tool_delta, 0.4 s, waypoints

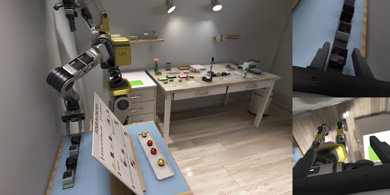R -511 62 1203, 0 100 0, -28 0 96, 110. L -381 530 661, 23 58 -78, -95 -3 -31, 46. Base. Camera 1372, 0 44 90, 100 1 0

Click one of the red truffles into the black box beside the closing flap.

R500500500 L560492488519483463500 B500500500
